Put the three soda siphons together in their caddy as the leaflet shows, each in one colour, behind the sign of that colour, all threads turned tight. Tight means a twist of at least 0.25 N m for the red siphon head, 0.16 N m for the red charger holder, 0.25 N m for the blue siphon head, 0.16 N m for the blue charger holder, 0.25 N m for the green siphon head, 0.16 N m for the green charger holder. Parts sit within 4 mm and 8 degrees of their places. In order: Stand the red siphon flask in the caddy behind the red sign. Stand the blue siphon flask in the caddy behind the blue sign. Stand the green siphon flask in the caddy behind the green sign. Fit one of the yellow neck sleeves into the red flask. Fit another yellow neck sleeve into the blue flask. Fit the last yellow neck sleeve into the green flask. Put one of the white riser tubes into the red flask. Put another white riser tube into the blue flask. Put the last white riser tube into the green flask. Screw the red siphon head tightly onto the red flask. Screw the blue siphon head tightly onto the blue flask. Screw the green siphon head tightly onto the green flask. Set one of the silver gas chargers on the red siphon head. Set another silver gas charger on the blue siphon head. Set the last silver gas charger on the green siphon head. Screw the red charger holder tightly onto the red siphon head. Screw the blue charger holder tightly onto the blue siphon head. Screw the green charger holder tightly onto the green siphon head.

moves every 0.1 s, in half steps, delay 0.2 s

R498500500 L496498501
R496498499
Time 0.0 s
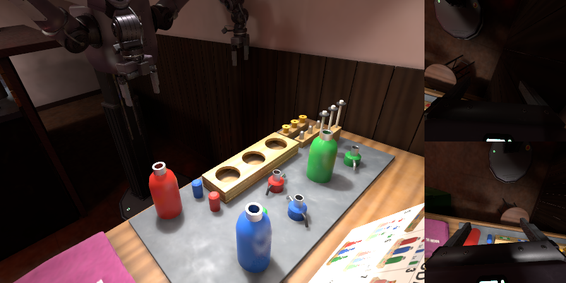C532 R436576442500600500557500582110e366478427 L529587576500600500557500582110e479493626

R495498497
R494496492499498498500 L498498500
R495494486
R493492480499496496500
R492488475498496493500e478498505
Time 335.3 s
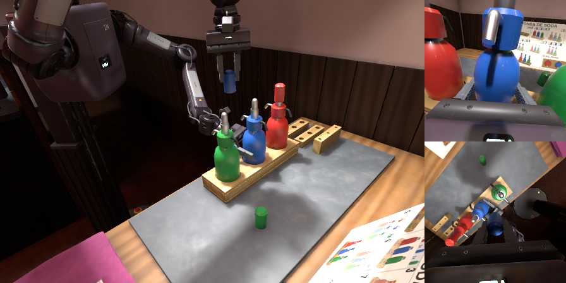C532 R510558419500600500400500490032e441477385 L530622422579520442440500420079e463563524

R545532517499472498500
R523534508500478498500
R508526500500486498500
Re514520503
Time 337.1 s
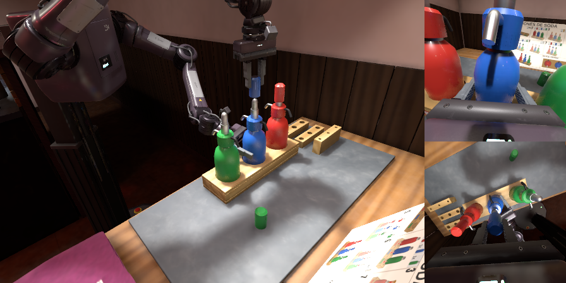C532 R526566425500600500408500461032e451487402 L530622422579520442440500420079e463563524

R496520501
R496524501
R498528500
R498532501e517530496
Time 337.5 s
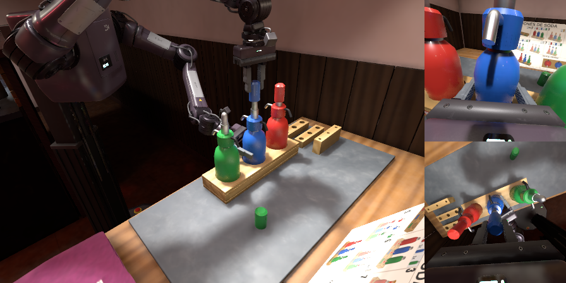C532 R526570425500600500408500461032e452488401 L530622422579520442440500420079e463563524

R496526501
R496518499
R496510501
R496506501
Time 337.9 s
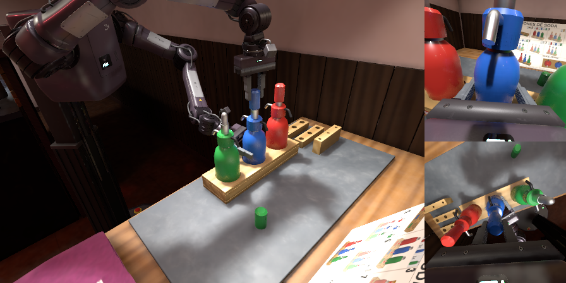C532 R526576425500600500408500461032e454492398 L530622422579521442440500420079e463563524

hold
hold
hold
R496504501
R496508501500506500500
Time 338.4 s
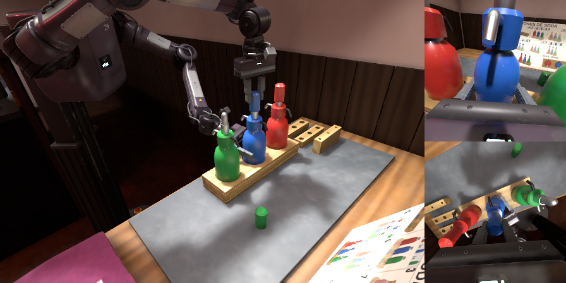C532 R526578425500600500408500461032e454493398 L530622422579520442440500420079e463563524

R496506501500542500500
R498502501500580500500
R498502501500594500500
R496502501500598500500e507520504
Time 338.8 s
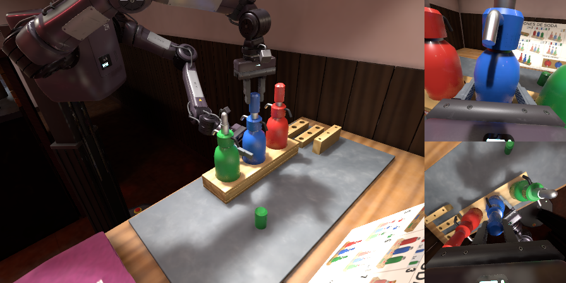C532 R526579425500600500402500482032e455495398 L530622422579521442440500420079e463563524

R496502501500598500500e503510505
R496502501500598500500e504508509
R496502501500598500500e502506507
R496502501500598500500e502506507
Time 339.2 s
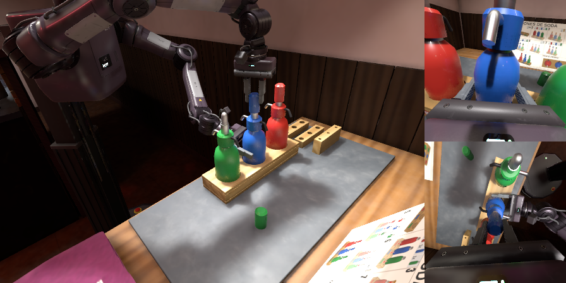C532 R526579425500600500416500554032e456498397 L530622422579521442440500420079e463563524

R496502501500598500500e504508507
R495502503500596500500e504508509
R495502503500596500500e502508507
R495502503500594500500
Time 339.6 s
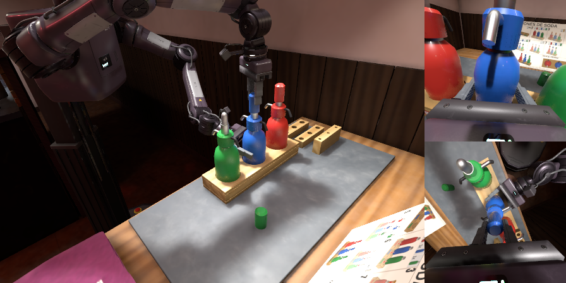C532 R526579425500600500475500597032e456498397 L530622422579520442440500420079e463563524

R495502503502580500500e507516506
R496502501502560500512
R495502503500532500500
hold
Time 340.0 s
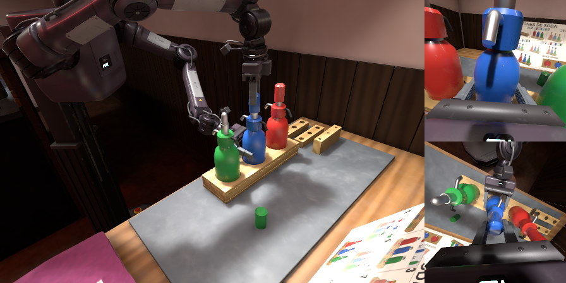C532 R526579425501600500539500592032e457499396 L530622422579520442440500420079e463563524

hold
hold
hold
hold
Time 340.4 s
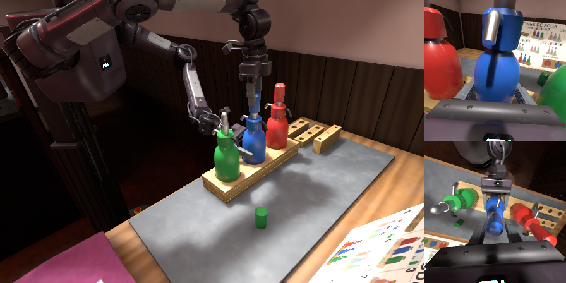C532 R526579425500600499547500588044e457500396 L530622422579521442440500420079e463563524

R496498499
R497498497500492500500
R496498499500456500500
R496498501500416500500
R498498501500398500500e494482515
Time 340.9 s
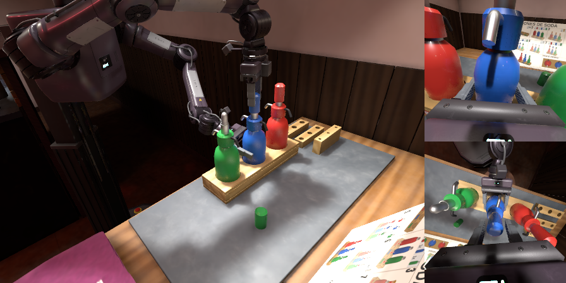C532 R526579425500600500545500589044e457500396 L530622422579521442440500420079e463563524

R496500501500396500500
R496498501500396500500
R498498501500396500500e499496514
R498500501500396500500e503506511
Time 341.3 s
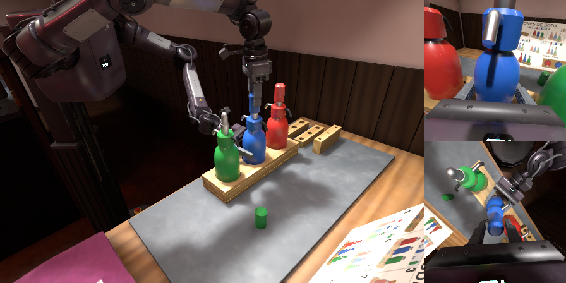C532 R526579425500600500475500597044e455495397 L530622422579521442440500420079e463563524

R498500501498396500500e504510507
R496498501498396500500
R496498501500396500500e502506507
R496498501500394500500e505510503
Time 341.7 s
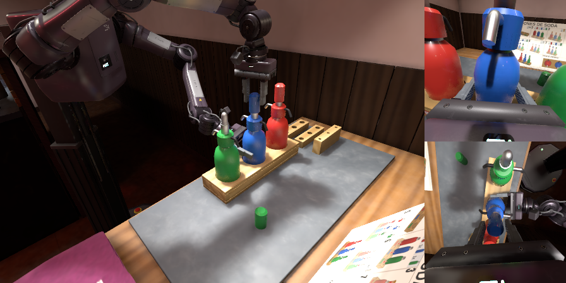C532 R526579425500600500413500549044e455494398 L530622422579521442440500420079e463563524

R498500500500394500500e505510505
R498500501500396500500
R496500501500396500500e504506509
R496496501500396500500e505510505
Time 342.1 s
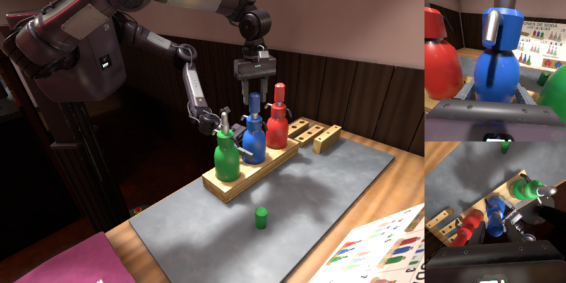C532 R526579425500600500404500471044e455494398 L530622422579521442440500420079e463563524

R496500501500396500500e504508507
R498500501500396498500e504506507
R498498501500396498500e505508505
R496498501498396500500e504508507
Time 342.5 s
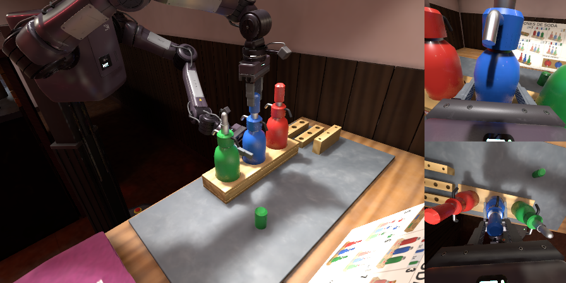C532 R526579425500600500454500411044e455494398 L530622422579521442440500420079e463563524

R496498501498396500500e504508507
R498498501500394500500
R498500500500394500500e504506509
R496498501500396500500e507512506
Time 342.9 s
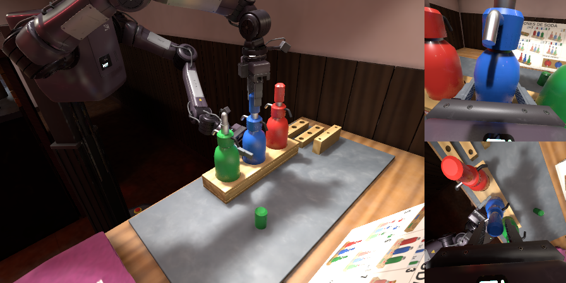C532 R526579425500600500532500405044e455494398 L530622422579521442440500420079e463563524

R496500501500396500500e506510508
R496498501500396500500e504506509
R496498501500396500500e504506509
R498498501500396500500
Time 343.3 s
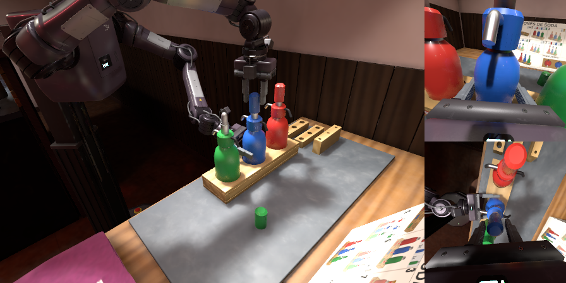C532 R526579425500600500591500458044e455494398 L530623422579521442440500420079e463563524

R498500501500398500500
R496498501498416500500
R496498501498438500500
R498500501500466500500
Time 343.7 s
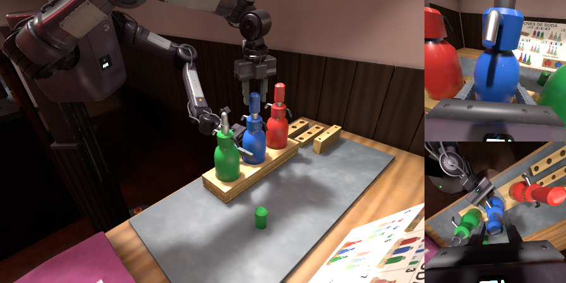C532 R526579425500600500593500536044e454492399 L530622422579521442440500420079e463563524

hold
hold
R496498501500500500478
hold
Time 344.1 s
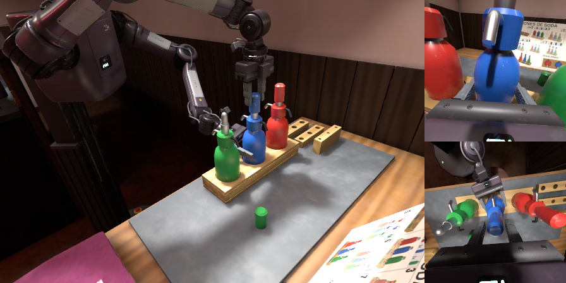C532 R526579425500600500579500562044e453490400 L530622422579521442440500420079e463563524

hold
hold
hold
hold
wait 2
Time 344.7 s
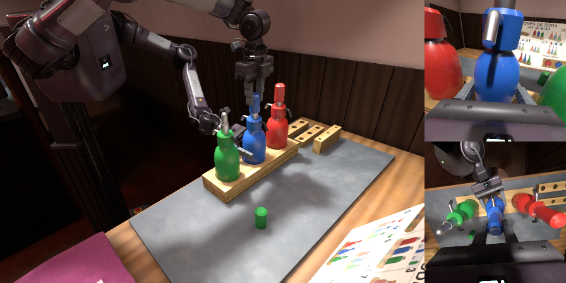C532 R526579425500600500579500562032e453490400 L530623422579521442440500420079e463563524

R498498501500544500500
R498500501500588500500
R498500501500602498500
R496500501500602498500
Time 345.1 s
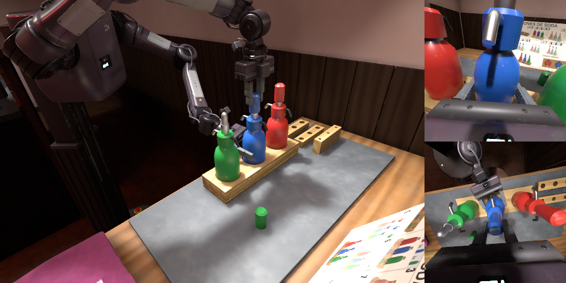C532 R526579425500600500586500550032e453491400 L530622422579521442440500420079e463563524

R498500501500602498500
R498500500500602498500
R498500500500602498500
R498500501500600498500e507514504
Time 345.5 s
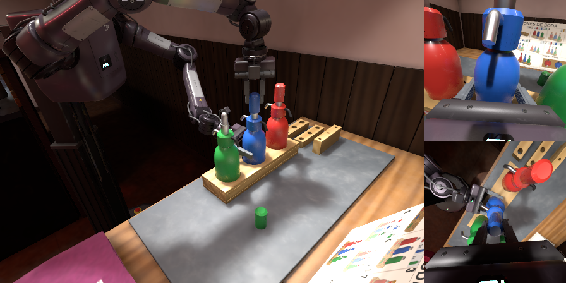C532 R526579425500600500597500474032e455495398 L530622422578521442440500420079e463563524

R498500501500600500500e504508509
R498500501500602500500e504508509
R498500501500602498500e504504507
R498500501500602500500e502504509
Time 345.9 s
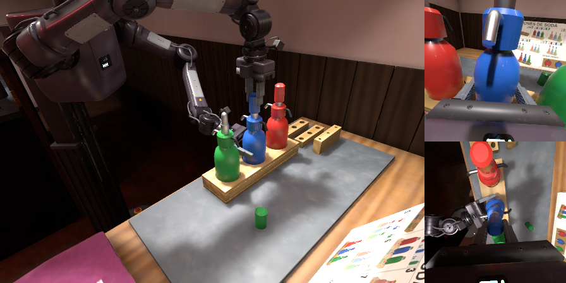C532 R526579425500600500551500414032e456498397 L530623422579521442440500420079e463563524

R498500501500602500500
R498500501500602500500e503508505
R496500501500602500500e500500508
R496500501498602500500e500502508
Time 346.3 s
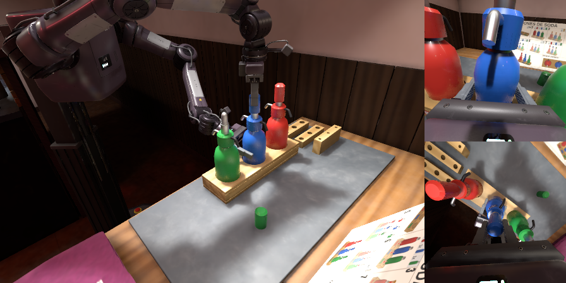C532 R526579425500600500475500403032e457499397 L530623422578521442440500420079e463563524

R496500501500602500500e504508507
R498500501500602500500e504508509
R496500501500602500500e504506509
R496500501500602500500e502506507
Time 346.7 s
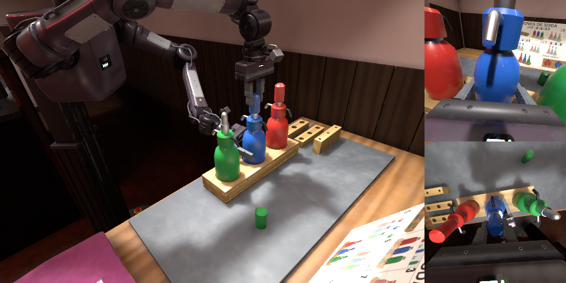C532 R526579425500600500419500441032e456498396 L530623422578521442440500420079e463563524

R496500501500602500500e504508509
R496500501500602500500e504508509
R496500501500602500500e504506509
R496500501500602500500e504504509
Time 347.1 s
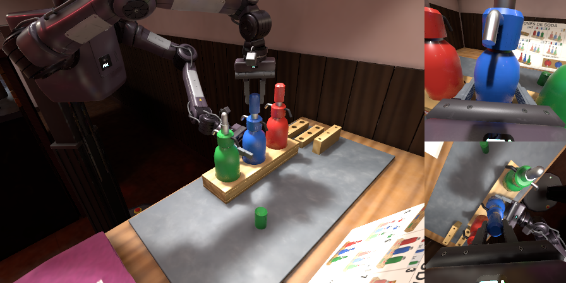C532 R526580425500600500403500525032e456498396 L530623422579521442440500420079e463563524

R496500501500604500500e504506509
R496500501500602500500e504508509
R496500501500602500500e504508509
R496500501500600500500
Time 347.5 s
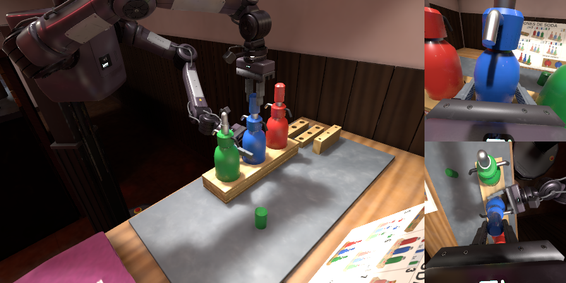C532 R526580425500600500449500586032e456498396 L530623422579521442440500420079e463563524

R496500501500582500500e504510507
R496500501500560500512
R496498501500534500500
hold
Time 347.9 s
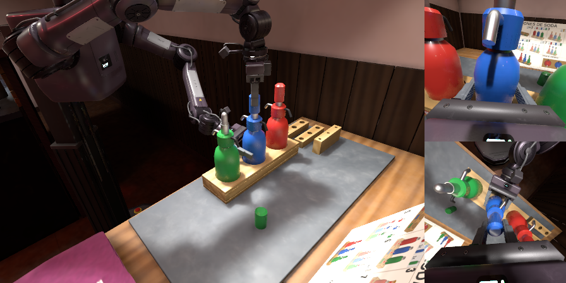C532 R526580425500600500519500598032e457499396 L530623422579521442440500420079e463563524

hold
hold
hold
R498500501500492500500
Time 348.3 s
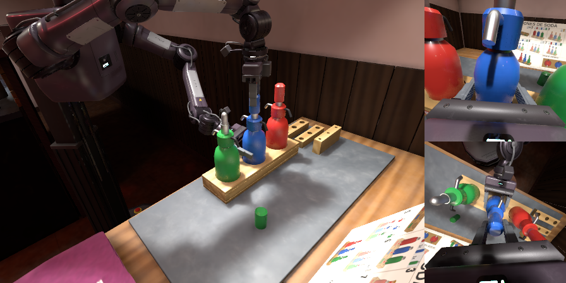C532 R526580425500600500533500594039e457500396 L530623422579521442440500420079e463563524

R498500501500456500500e495490511
R496498501500416500500
R496498501500398500500
R496500501500396500500
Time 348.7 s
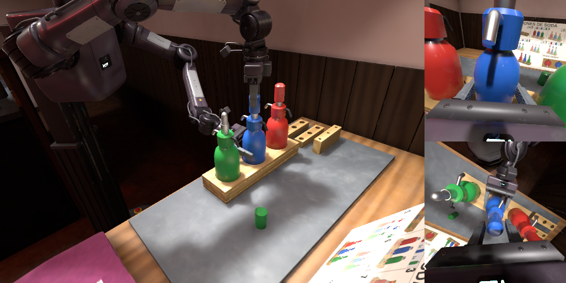C532 R526580425500600500519500598044e456498397 L530623422579521442440500420079e463563524

R496500501500396500500
R498498501500396500500e500500508
R498498501500396500500e504510507
R498498500500396500500e504510507
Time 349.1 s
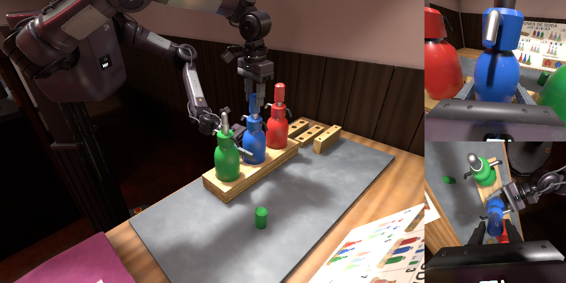C532 R526580425500600500443500582044e455494398 L530623422579521442440500420079e463563524

R496500501500396500500e502506507
R496500501500396498500e505506505
R496498501500396498500e505508503
R496498501498396500500e502506507
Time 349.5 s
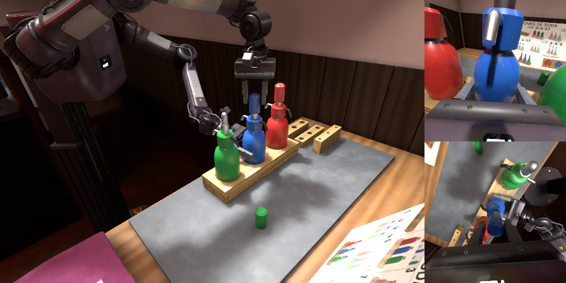C532 R526580425500600500401500516044e455494398 L530623422579521442440500420079e463563524

R498498501498396500500e503506511
R498498501500396500500e504506509
R498500501500396500500e504506509
R496500499500396500500e504508507
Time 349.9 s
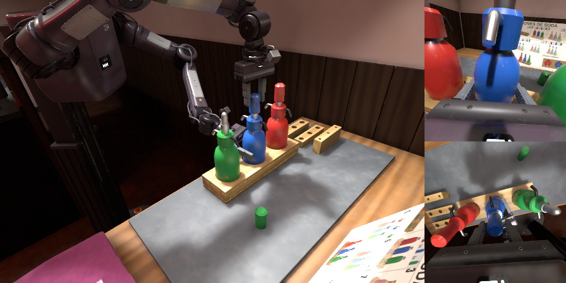C532 R526580425500600500414500449044e455494398 L530623422579521442440500420079e463563524

R496498501500394500500e504508507
R498498501500394500500e504508507
R498500501500396500500e504508507
R496500501500396500500e502506507
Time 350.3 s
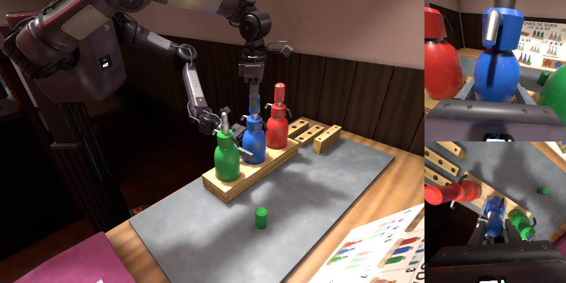C532 R526580425500600500488500401044e455494398 L530623422579521442440500420079e463563524

R496498501500396500500e502506507
R496498501500396500500e502506507
R498500501500396500500e502506507
R498500501500396500500e504510507
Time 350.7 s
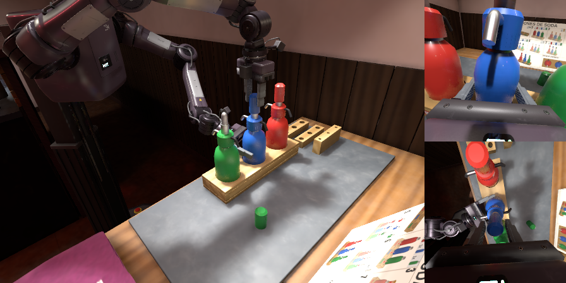C532 R526580425500600500563500422044e455494398 L530623422579521442440500420079e463563524

R498498501500396500500e502506507
R496498501500396500500
R496498501500394500500e496490516
R498498501499398498500
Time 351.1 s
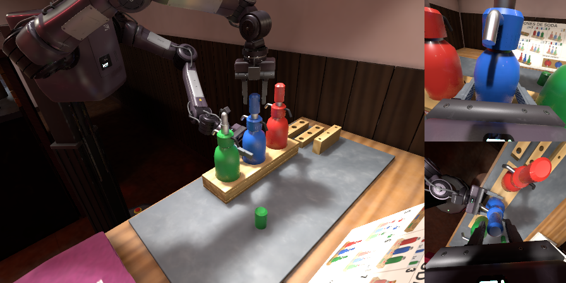C532 R526580425500600500600500491044e455494398 L530623422579521442440500420079e463563524

R498500501498416500500
R498498501500438500500
R496498501500466500500
R496498499500490500500
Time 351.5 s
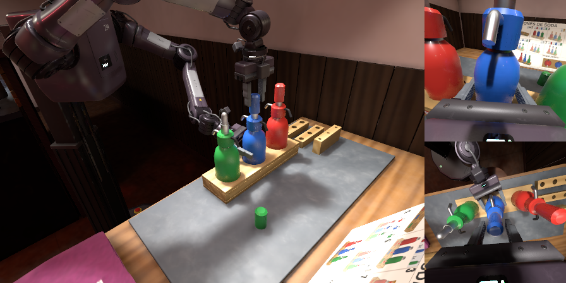C532 R526580425500600500579500561044e453490400 L530623422579521442440500420079e463563524

hold
R498500501500502500478
hold
hold
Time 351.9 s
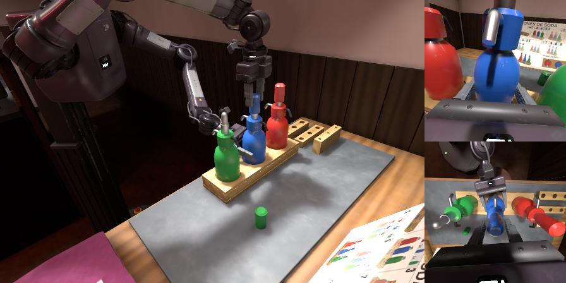C532 R526580425500600500569500573044e452489400 L530623422579521442440500420079e463563524

hold
hold
hold
hold
